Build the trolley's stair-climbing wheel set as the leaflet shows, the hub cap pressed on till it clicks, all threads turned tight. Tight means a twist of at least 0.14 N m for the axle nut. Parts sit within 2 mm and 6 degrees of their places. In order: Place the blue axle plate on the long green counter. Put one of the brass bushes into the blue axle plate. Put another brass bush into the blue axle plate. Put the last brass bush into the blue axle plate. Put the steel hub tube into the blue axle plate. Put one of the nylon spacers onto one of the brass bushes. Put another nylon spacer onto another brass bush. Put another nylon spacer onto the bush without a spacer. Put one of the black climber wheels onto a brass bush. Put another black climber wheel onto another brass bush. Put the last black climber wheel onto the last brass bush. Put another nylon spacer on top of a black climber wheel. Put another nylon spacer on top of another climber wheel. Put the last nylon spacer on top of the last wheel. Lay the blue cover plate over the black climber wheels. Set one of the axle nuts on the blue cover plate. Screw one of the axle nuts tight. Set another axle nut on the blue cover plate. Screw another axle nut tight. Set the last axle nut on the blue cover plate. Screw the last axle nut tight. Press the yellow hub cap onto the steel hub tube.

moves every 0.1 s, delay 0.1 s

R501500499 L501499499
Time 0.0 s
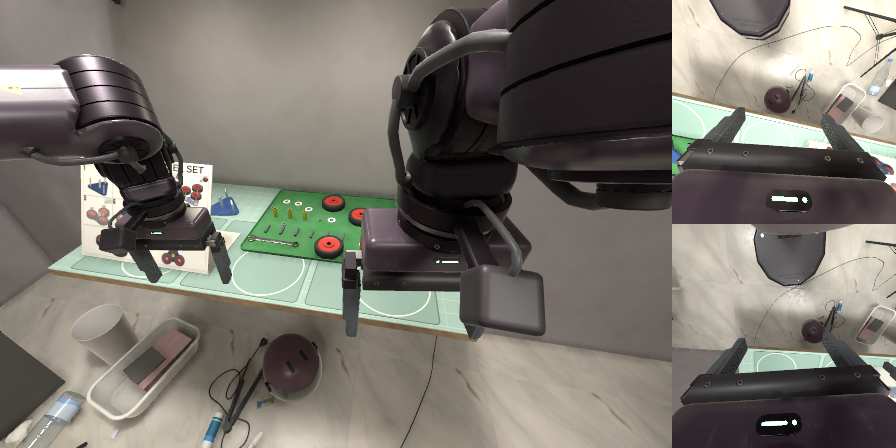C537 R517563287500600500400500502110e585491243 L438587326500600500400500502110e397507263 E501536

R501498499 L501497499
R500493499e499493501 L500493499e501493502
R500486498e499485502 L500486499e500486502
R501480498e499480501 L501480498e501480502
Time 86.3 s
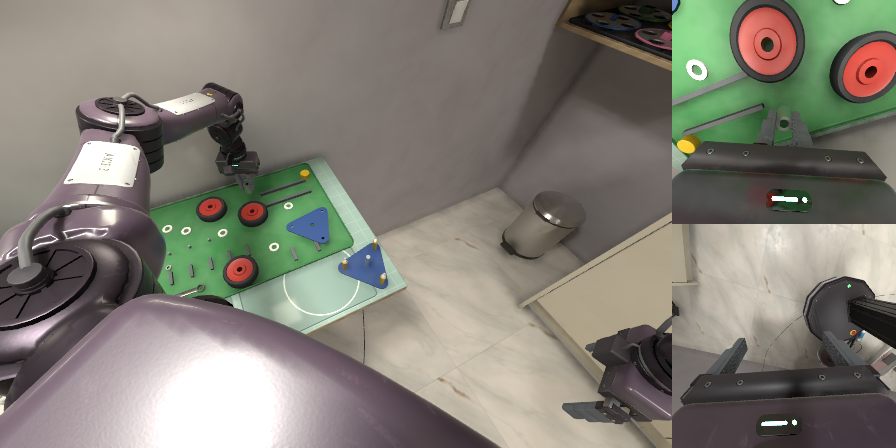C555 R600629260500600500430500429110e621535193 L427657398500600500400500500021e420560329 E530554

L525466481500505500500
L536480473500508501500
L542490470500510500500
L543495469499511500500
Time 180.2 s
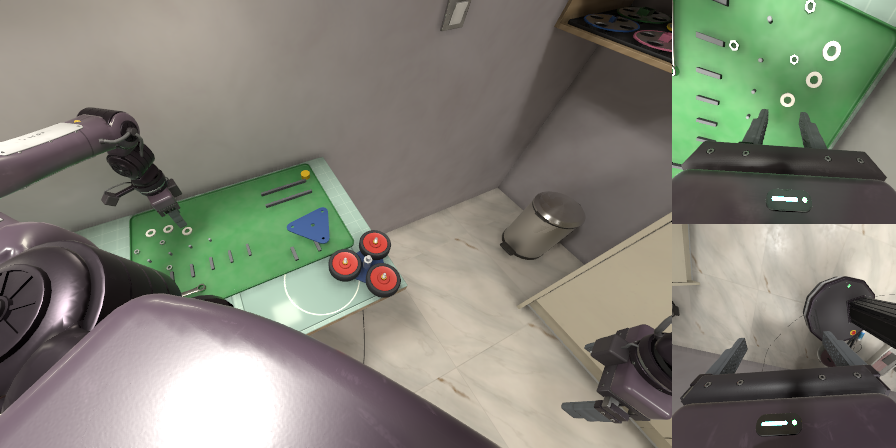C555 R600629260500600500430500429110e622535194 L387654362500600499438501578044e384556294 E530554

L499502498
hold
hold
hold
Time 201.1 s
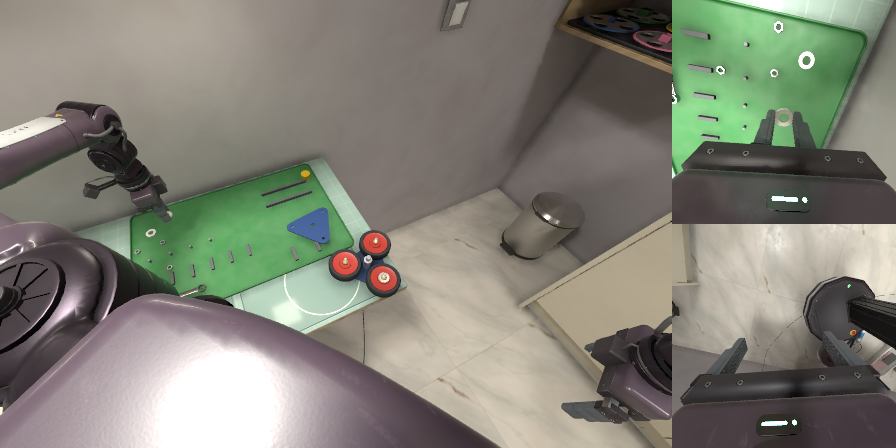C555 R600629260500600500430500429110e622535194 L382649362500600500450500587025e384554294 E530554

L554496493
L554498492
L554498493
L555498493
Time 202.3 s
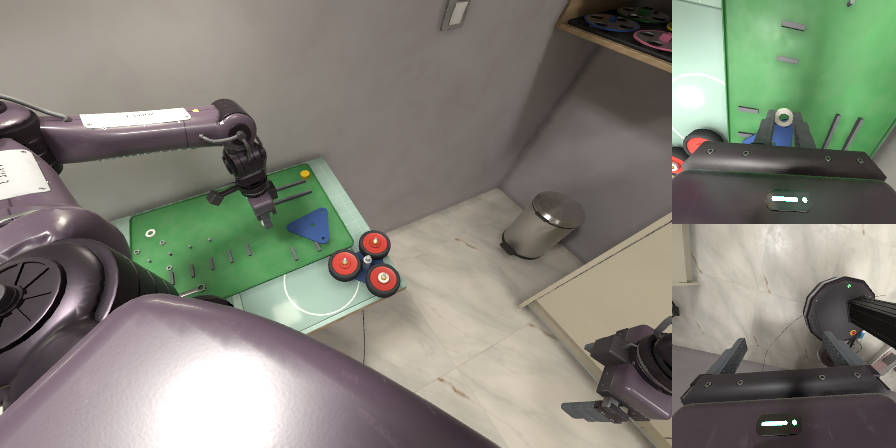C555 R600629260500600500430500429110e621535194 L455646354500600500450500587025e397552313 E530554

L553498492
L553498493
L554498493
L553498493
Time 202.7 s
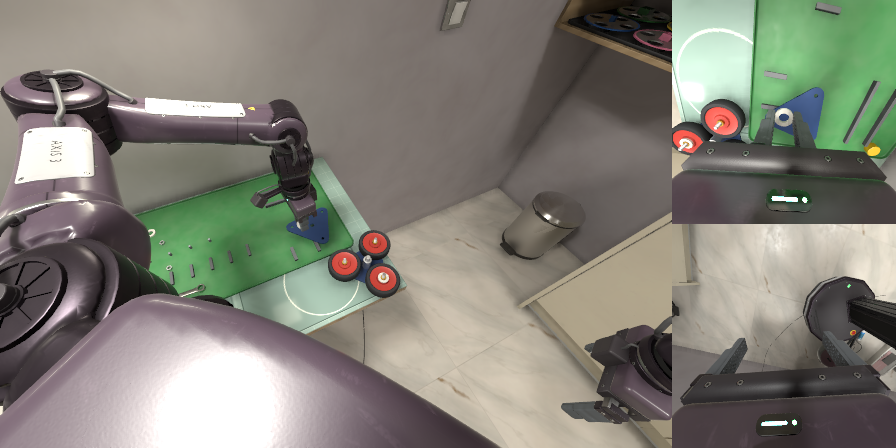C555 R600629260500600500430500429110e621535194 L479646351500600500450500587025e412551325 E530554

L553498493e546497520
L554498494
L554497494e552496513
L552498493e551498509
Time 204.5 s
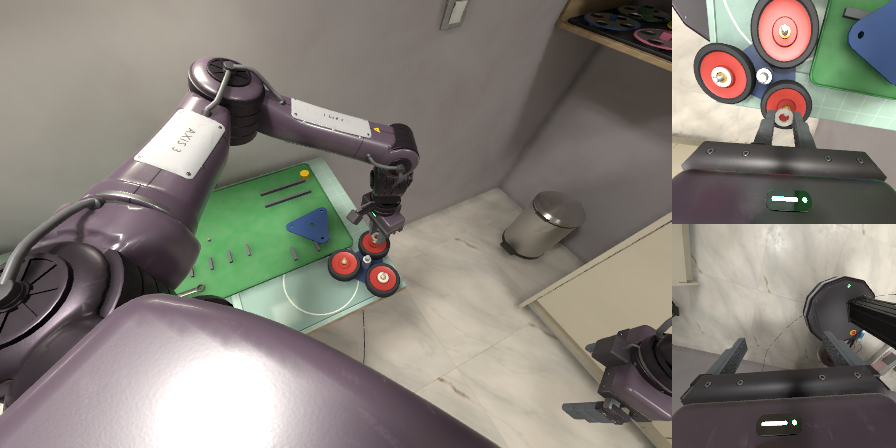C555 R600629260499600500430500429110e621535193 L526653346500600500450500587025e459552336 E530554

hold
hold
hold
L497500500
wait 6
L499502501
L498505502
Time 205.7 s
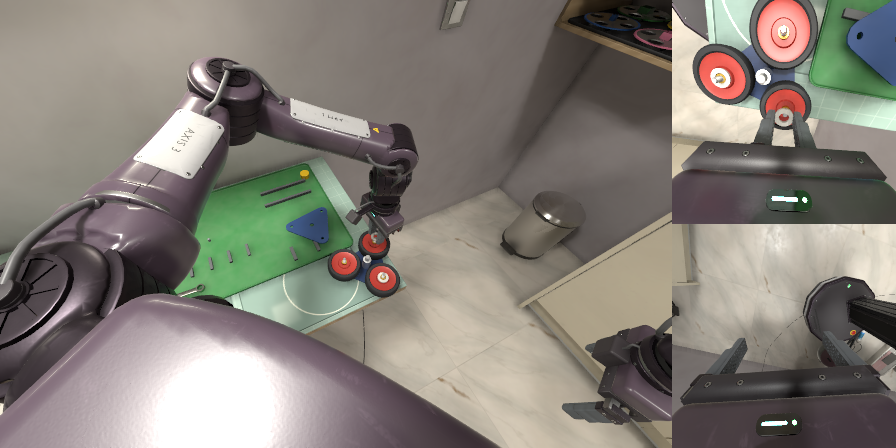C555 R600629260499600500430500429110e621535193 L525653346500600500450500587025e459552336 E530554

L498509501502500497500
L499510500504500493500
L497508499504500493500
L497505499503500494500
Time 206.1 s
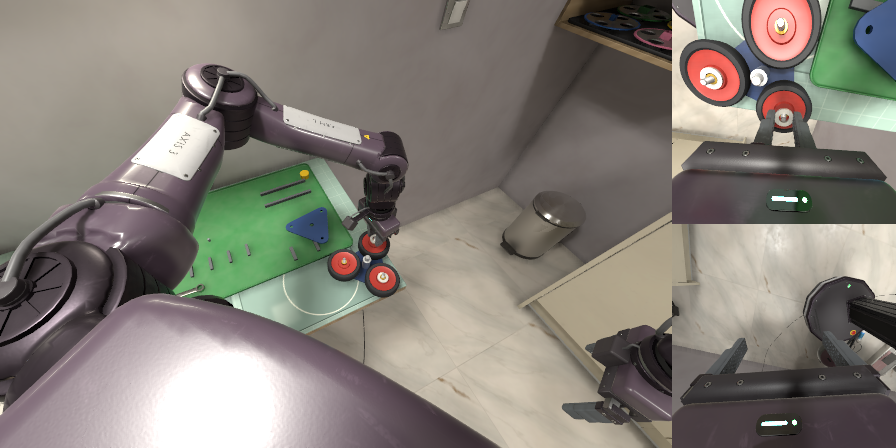C555 R600629260499600500430500429110e621535193 L525658347506600504450500587025e456554336 E530554

L499504499502500496500
L499503499
L500502500
L501501500
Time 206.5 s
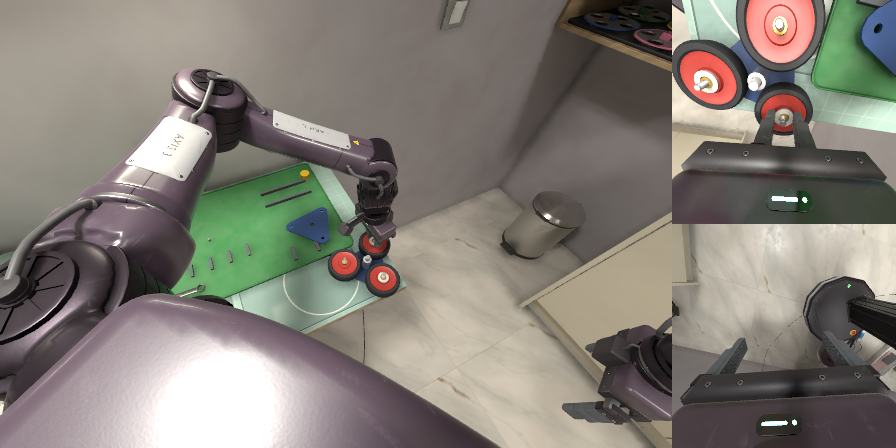C555 R600629260499600500430500429110e621535193 L525659347510599506450500587025e452555336 E530554

hold
L501501501
hold
L501500501499500501500
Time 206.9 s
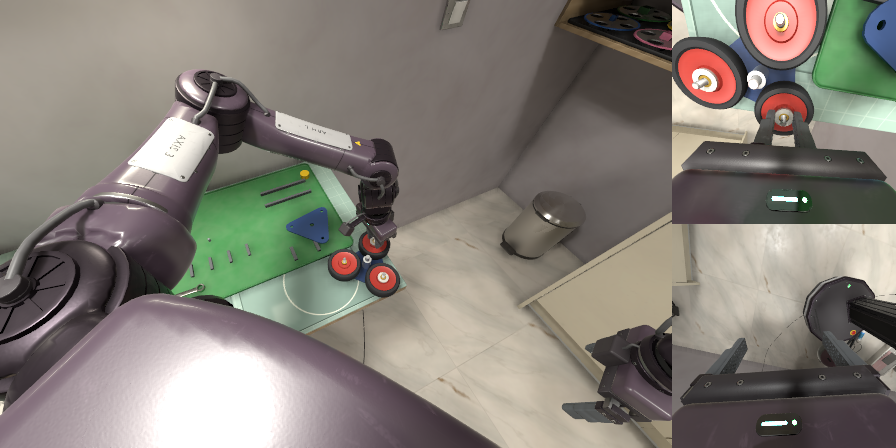C555 R600629260499600500430500429110e621535194 L525660347510599506450500587025e453556336 E530554

L500500500498500504500
L499501500498500505500
L498501500497500505500
L498501499497500505500
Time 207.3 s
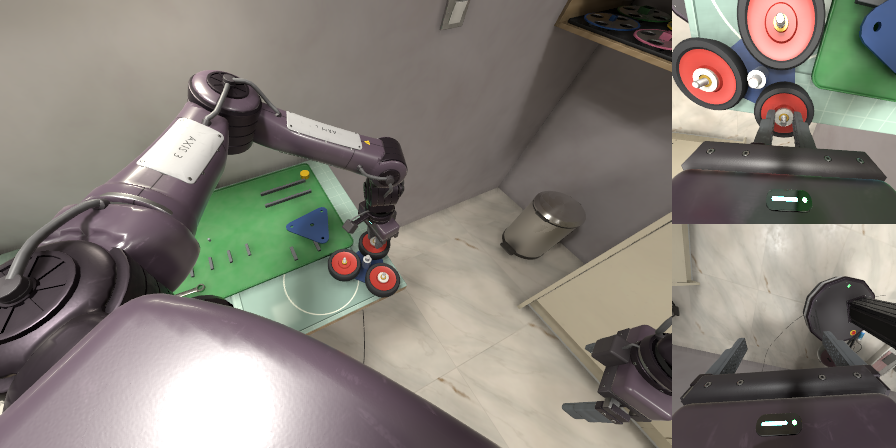C555 R600629260499600500430500429110e621535194 L525660347504600502451500587025e457556336 E530554

hold
L498500499500500501500
hold
hold
L499500499500500500515
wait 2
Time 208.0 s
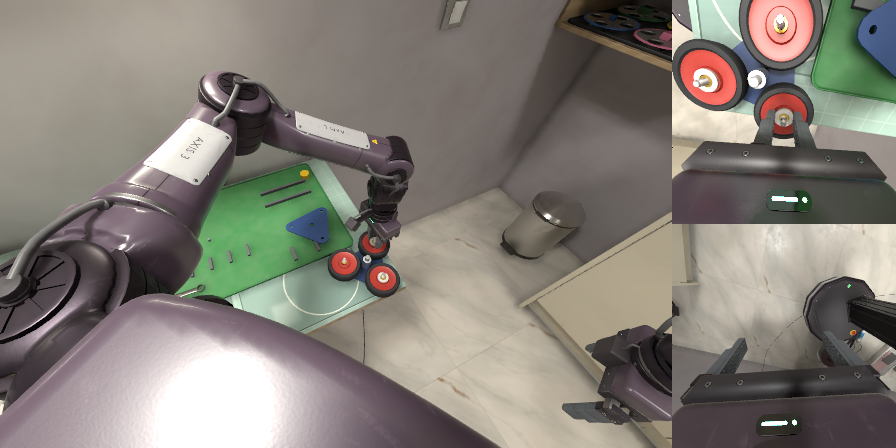C555 R600629260499600500430500429110e621535193 L525661347500600500450500587025e460556336 E530554

hold
hold
hold
hold
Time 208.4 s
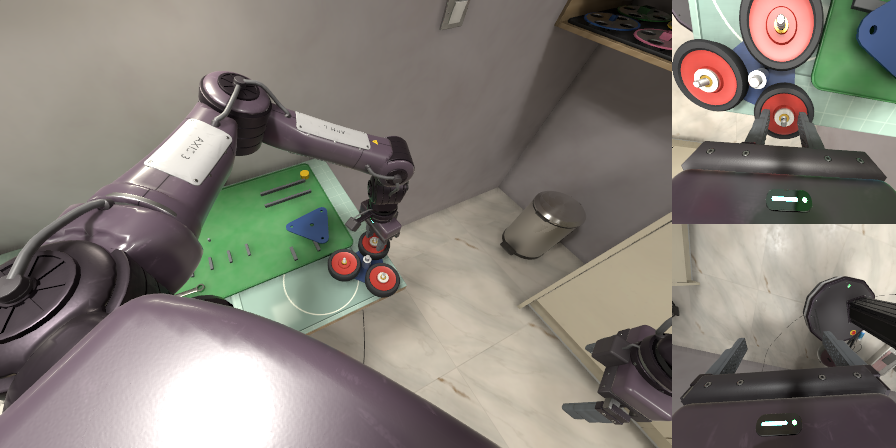C555 R600629260499600500430500429110e621535193 L525661347500600500451500587040e461556336 E530554

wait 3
L498485500
L495471500e493482501
L481466501
L465469502500500500504
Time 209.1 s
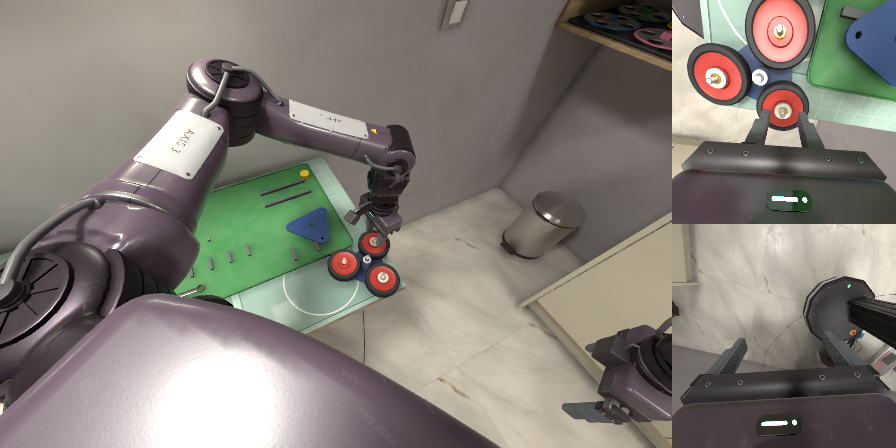C555 R600629260499600500430500429110e621535193 L523653347500600500451500587040e458552336 E530554

L453481503
L447494503
L444500503
L445500504e454497488
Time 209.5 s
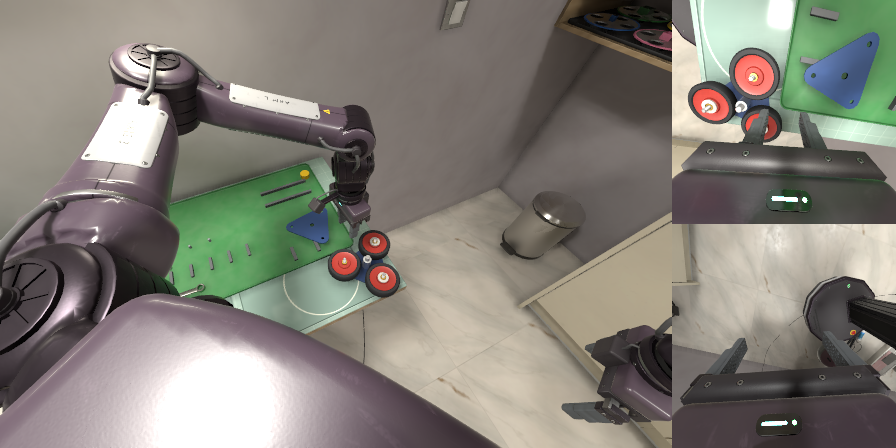C555 R600629260499600500430500429110e621535193 L503646349500600501450500587044e439547335 E530554

Re500498503 L445500504e456497486
L445500502e457499482
L445501502
L445502503
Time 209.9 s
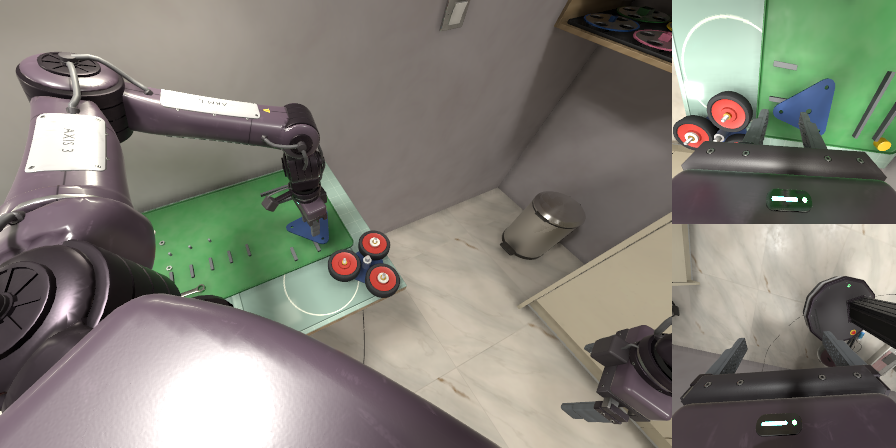C555 R600630260499600500430500429110e621536194 L478647350500600500451500587044e417547328 E530554

L446501504
L446500504
L445500503
L445500503
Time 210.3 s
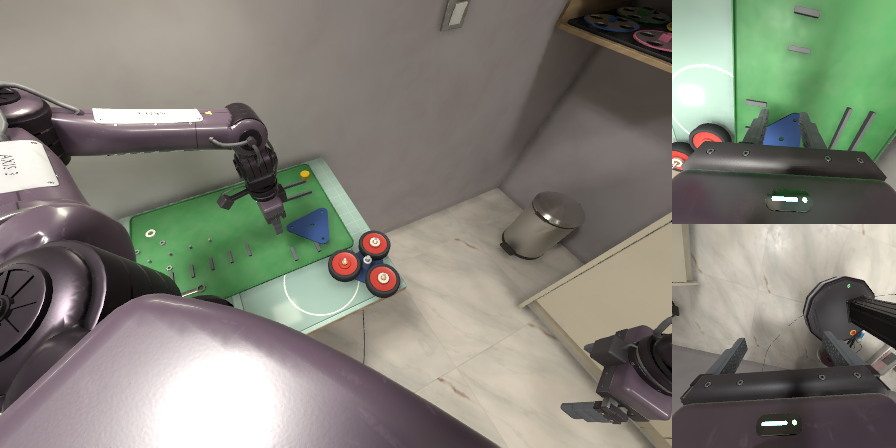C555 R600630260499600500430500429110e621535194 L454647353501600500451500587044e400550316 E530554

L446500503
L446501504
L446501503
L447500503
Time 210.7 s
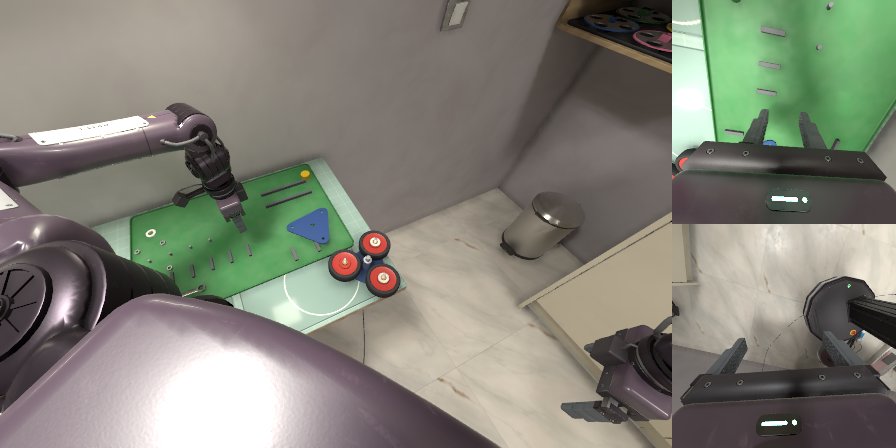C555 R600630260499600500430500429110e622535194 L430648355501600500451500587044e388554301 E530554

L446500503
L446500502
L446500503
L446500503e497505492
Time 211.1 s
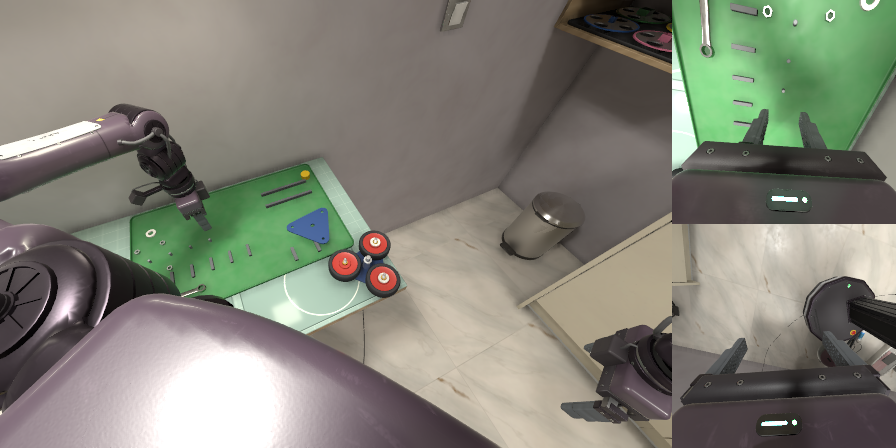C555 R600630260500600500430500429110e622535194 L406648356501600500451500587044e383555291 E530554

L447500503e498504495
L446500503e499496502
L446500503
L448501503
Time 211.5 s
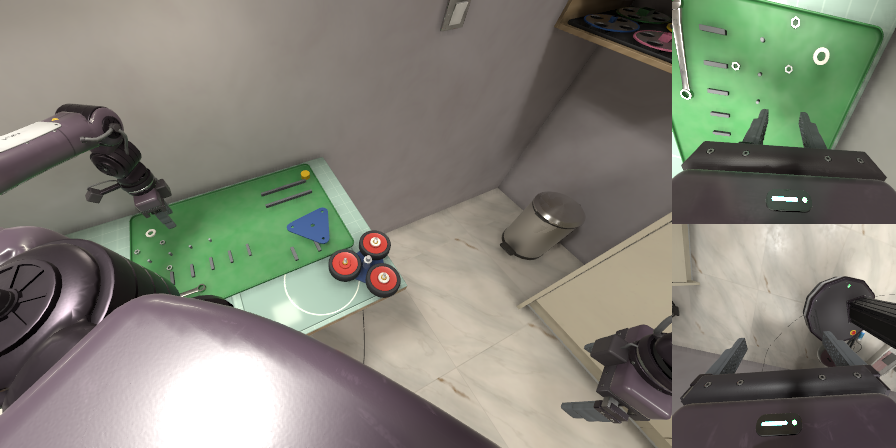C555 R600629260500600500430500429110e622535194 L381649358501600500450501587044e382555289 E530554

L452505503
L458511501
L472516501
L485517501
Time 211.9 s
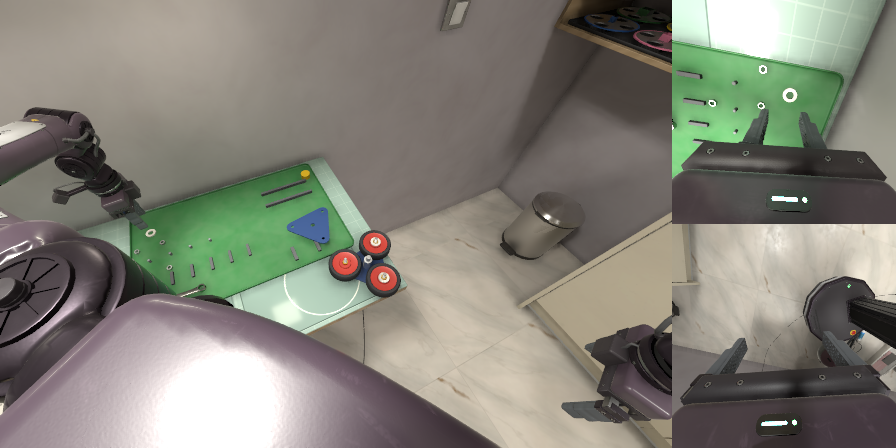C555 R600629260500600500430500429110e622535194 L362652360501600500450500587044e385554295 E530554

L494510500
hold
hold
hold
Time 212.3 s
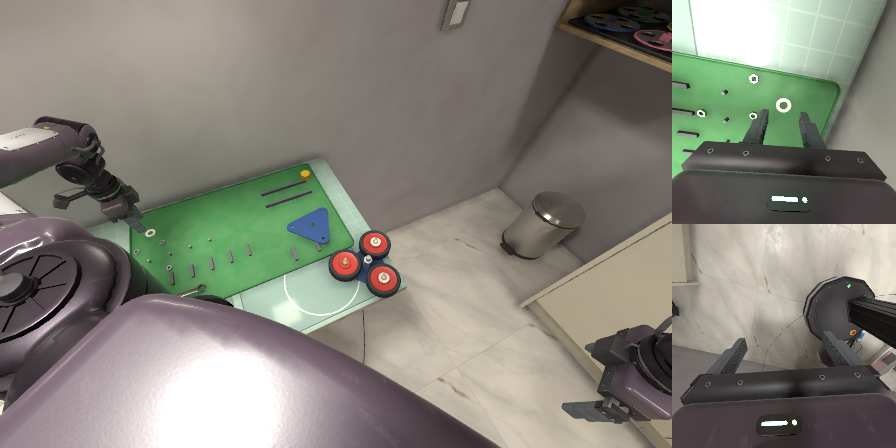C555 R600629260500600500430500429110e622535194 L359657360500600500450500587044e387554299 E530554

hold
L502499499
hold
L502498498
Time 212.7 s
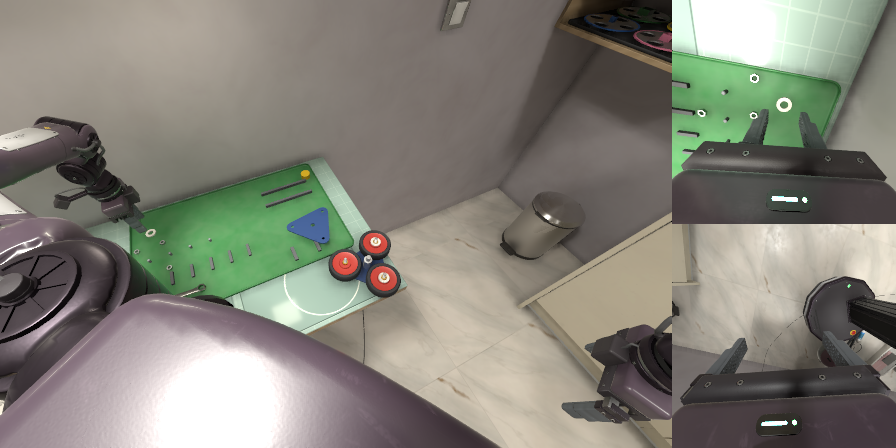C555 R600629260500600500430500429110e622535194 L359657360500600500451500587044e387554298 E530554

L501498498
hold
hold
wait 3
L500509498
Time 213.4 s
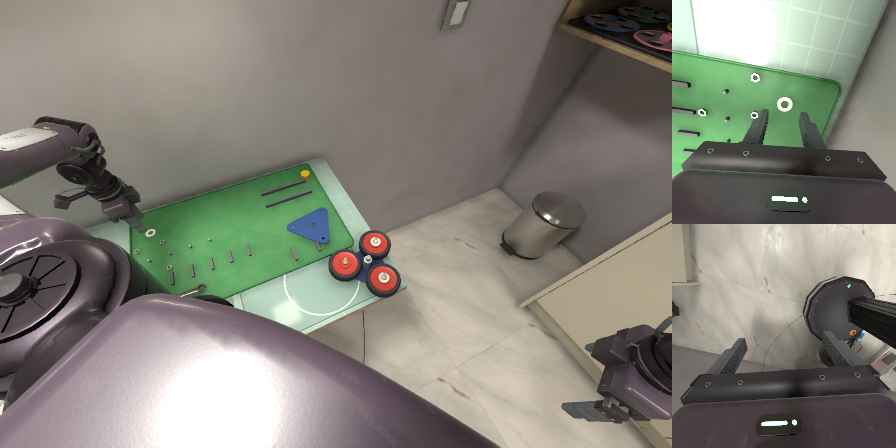C555 R600629260500600500430500429110e622535194 L359656360500600500450500587044e387554298 E530554

L500519498
L500521499
L500519499
L501514498
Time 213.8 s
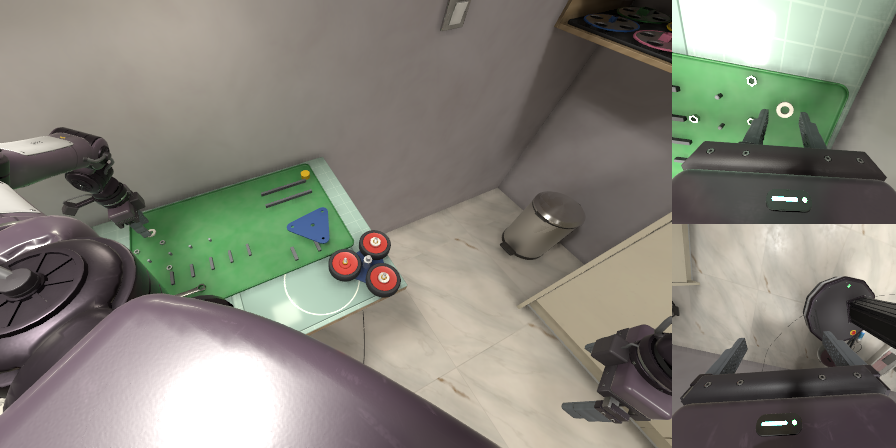C555 R600629260500600500430500429110e622535194 L359663360500600500450500587044e389555302 E530554

L500509498
L500504498
hold
hold
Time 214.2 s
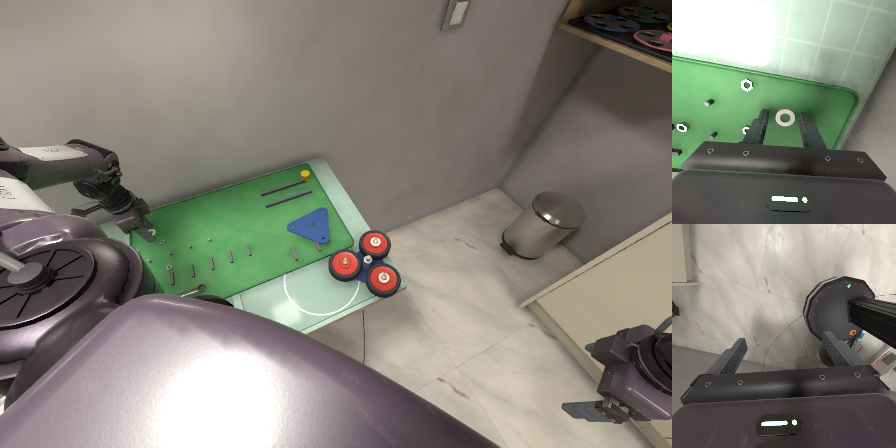C555 R600629260500600500430500429110e622535194 L359668360500600500450500587044e390556304 E530554

L501499499500500500460
L501499499500500500460
L501499499500500500460
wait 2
L500499499500500500469
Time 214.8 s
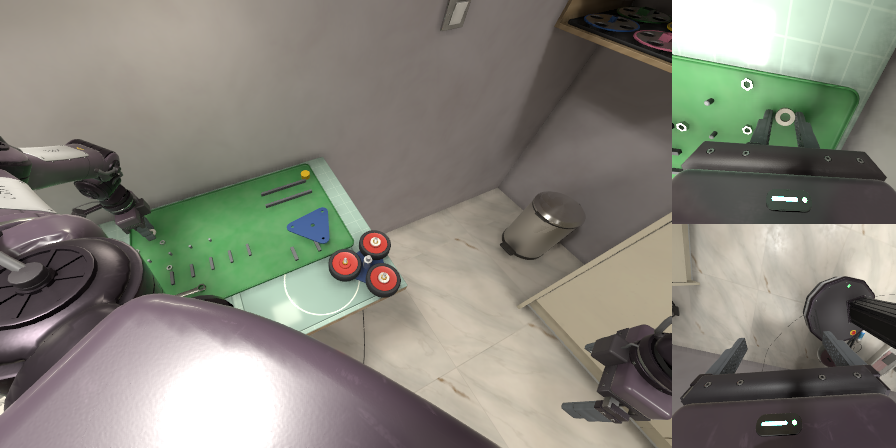C555 R600629260500600500430500429110e622535194 L359668360500600500450500587027e390556304 E530554

hold
hold
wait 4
L500485499
L501470498
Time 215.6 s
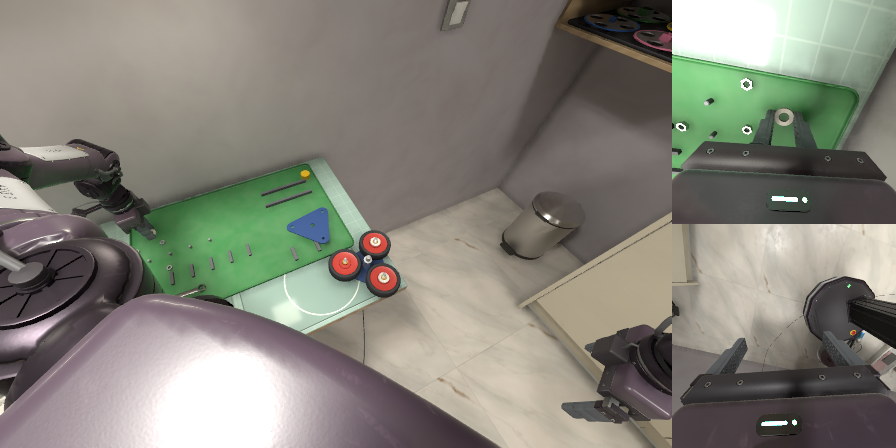C555 R600629260500600500430500429110e622535194 L359668360500600500450500587027e390556304 E530554

L507460496
L516458495
L531467492
L544480490
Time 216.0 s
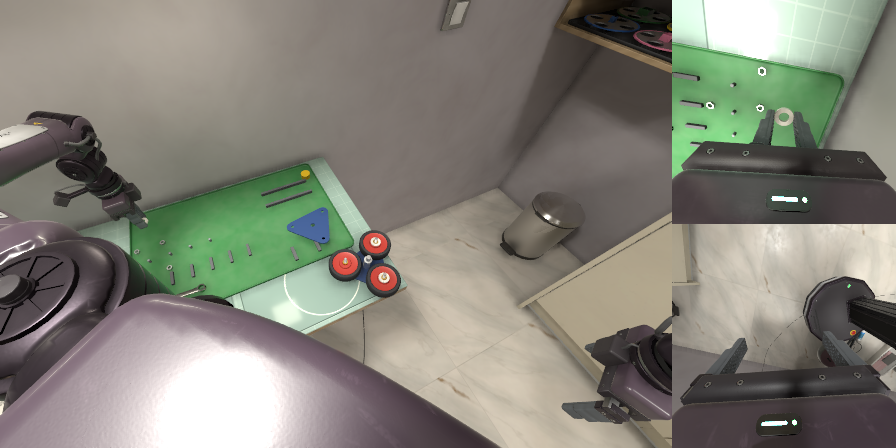C555 R600629260500600500430500429110e622535194 L364651359500600501450500587027e385554294 E530554

L550490490
L552496489
L552498488
L552498488
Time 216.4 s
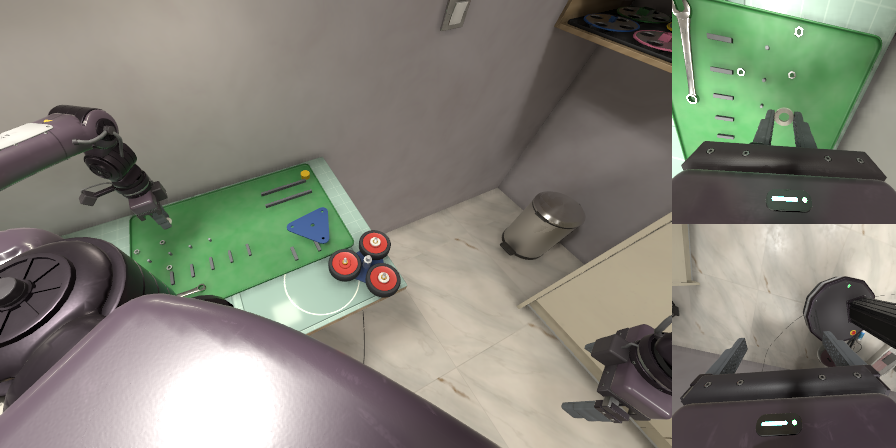C555 R600629260500600500430500429110e622535194 L386647355500600500450500587027e381553286 E530554

L552498488
L552498489
L551498489
L552498489
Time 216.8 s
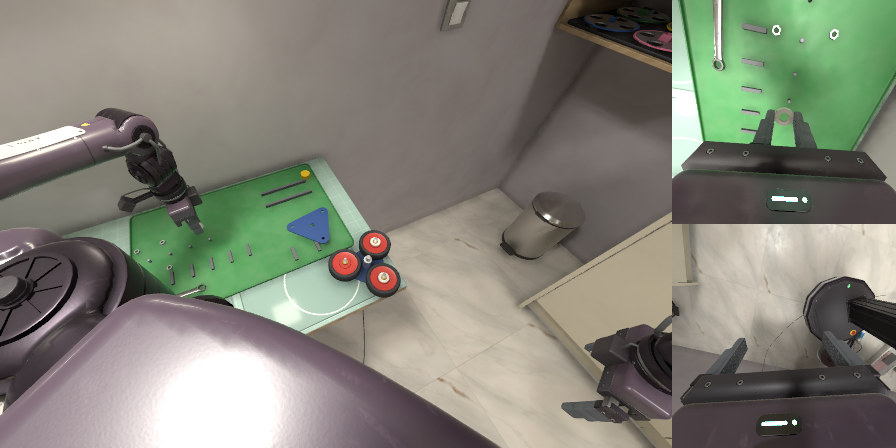C555 R600629260500600500430500429110e622535194 L409647350500600500450500587027e381553286 E530554

L552498489
L551498489
L551498489
L551498488
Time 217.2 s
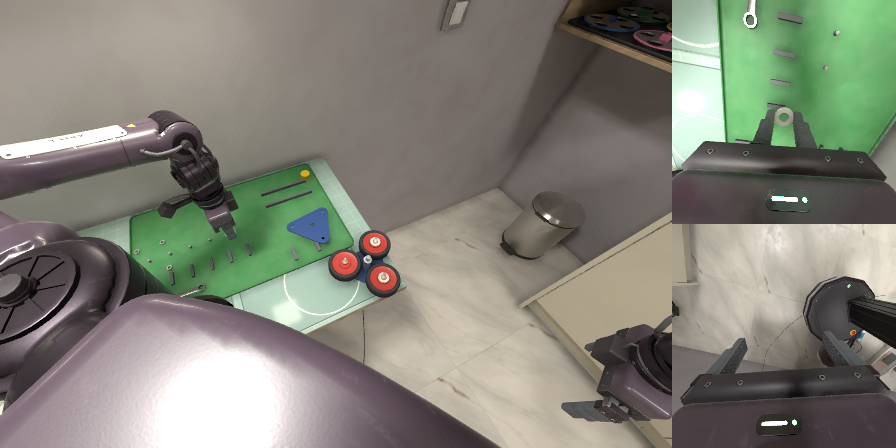C555 R600629260500600500430500429110e622535194 L432646345500600500450500587027e384553294 E530554

L551498488
L551498489
L551498489e528500537
L551498489e531498536
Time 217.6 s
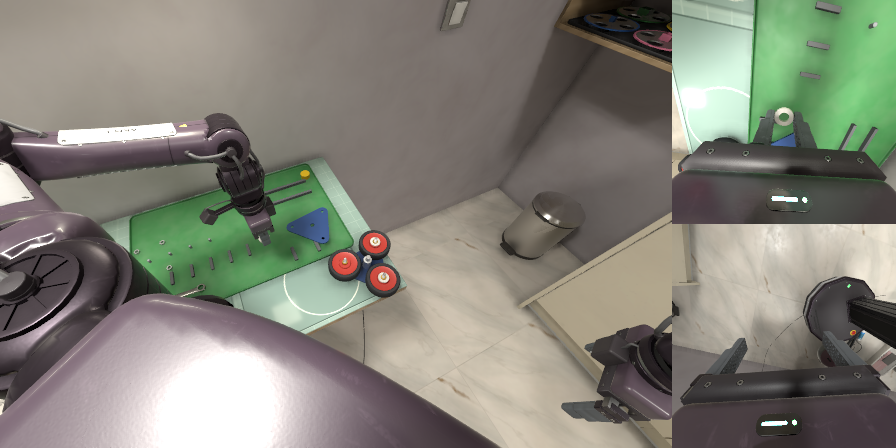C555 R600629260500600500430500429110e621535194 L455646341500600500450500587027e392553307 E530554

L551497490e536499535
L551498489e541500534
L551498489
L551498488
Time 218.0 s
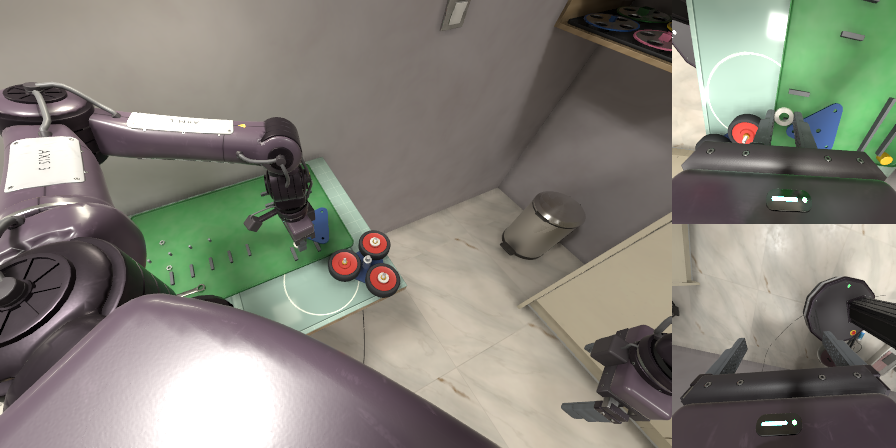C555 R600629260500600500430500429110e621535194 L478645336500600500450500587027e407553322 E530554

L550499488e550495526
L548500490e550492521
L538505492
L525512494
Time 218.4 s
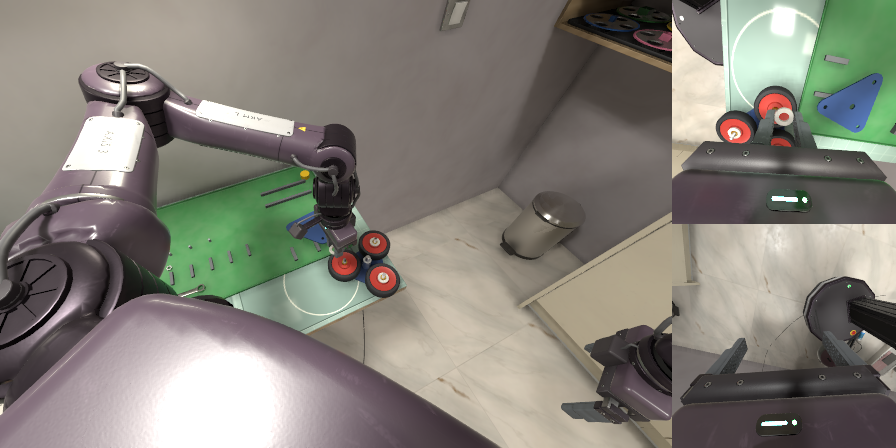C555 R600630260499600500430500429110e621535194 L500646332500600500450500587027e428552333 E530554

L511514497
L502513499
L498511499
L498509499
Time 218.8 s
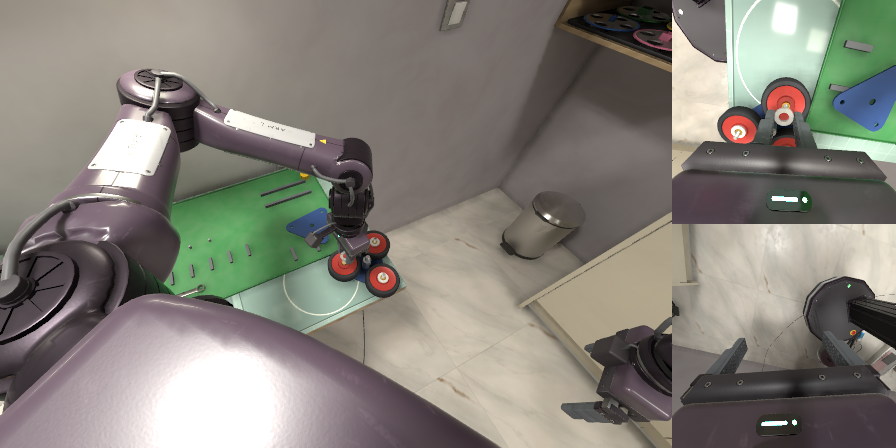C555 R600630260499600500430500429110e621535194 L505652330500600500450500587027e436555335 E530554

L499505500
hold
hold
hold
hold
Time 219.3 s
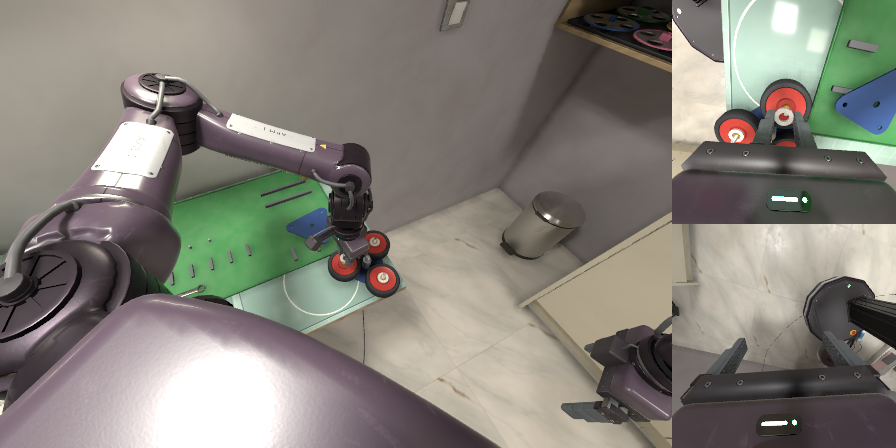C555 R600630260499600500430500429110e621535194 L504654330500600500450500587027e437556335 E530554

hold
L498500500
hold
hold
L499499499
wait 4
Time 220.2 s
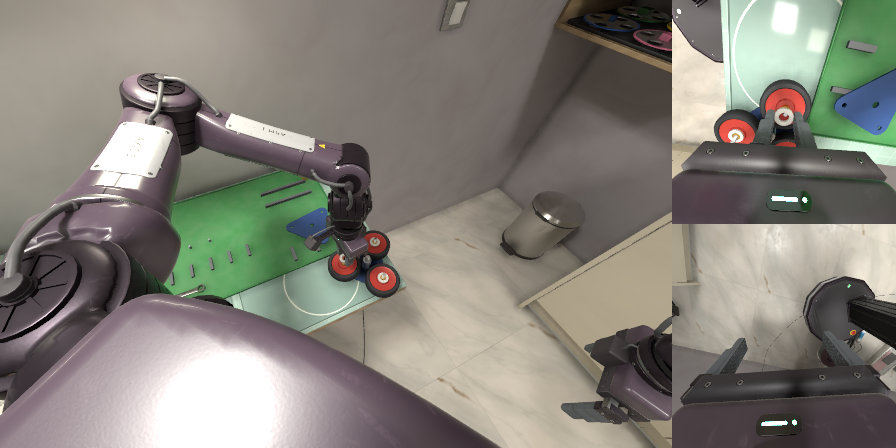C555 R600630260499600500430500429110e621535194 L504654331500600500450500587027e436556335 E530554

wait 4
L499502501
L498505502
L498508500502500497500
L498510499504500494500
L498508499504500493500
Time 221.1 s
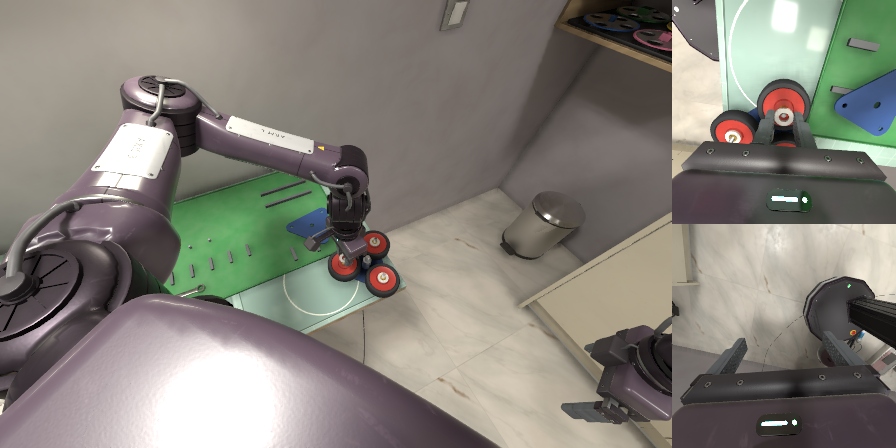C555 R600630260499600500430500429110e621535194 L504656331502600501450500587027e435557334 E530554

L498506499503500493500
L498504499502500496500
L499503499
L501502500
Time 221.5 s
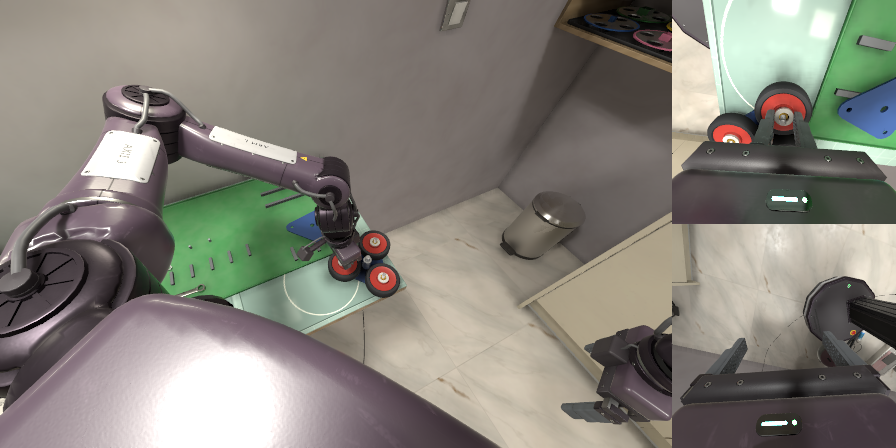C555 R600630260499600500430500429110e621535194 L504659331510599506450500587027e429559333 E530554

hold
L502501501
hold
L501500500500500501500
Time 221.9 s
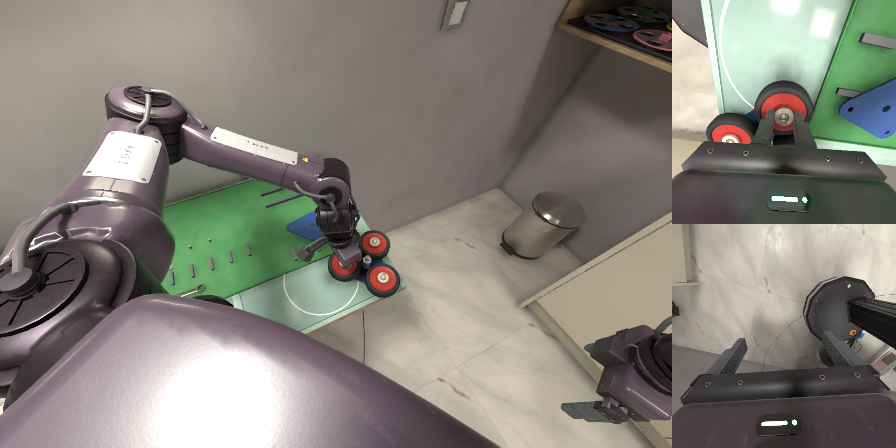C555 R600630260499600500430500429110e621535194 L504660331510599506450500587027e430559333 E530554

L500500500499500502500
L500500500498500503500
L499501499498500505500
L498501499497500505500
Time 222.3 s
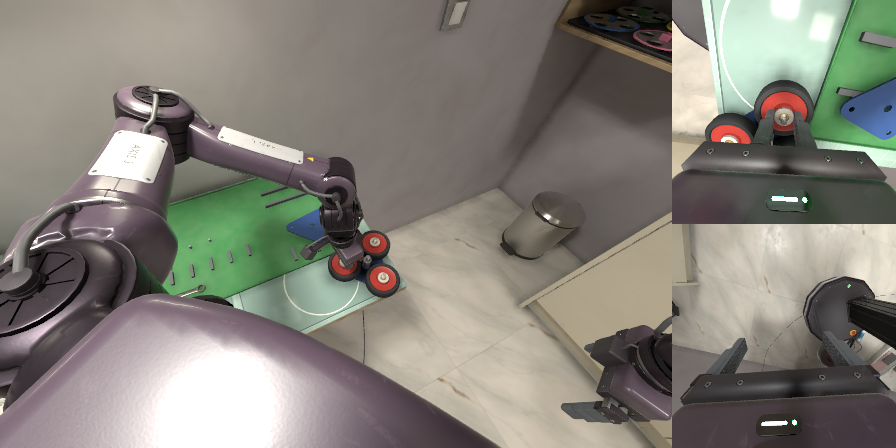C555 R600630260499600500430500429110e621535194 L504661332507600504451500587027e433559334 E530554

L498501499497500505500e515498503
hold
L499500499500500501500
hold
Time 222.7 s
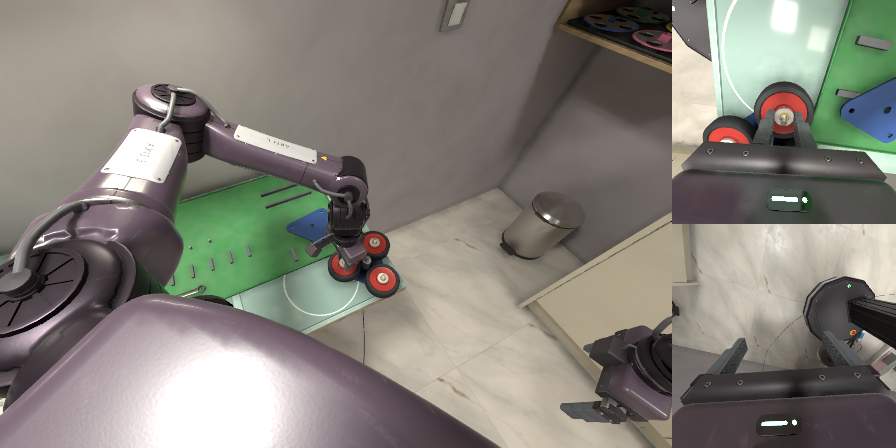C555 R600630260499600500430500429110e621535194 L504662331500600500451500587027e437559335 E530554

hold
hold
L499500499499500500514
hold
L499500499500500500500
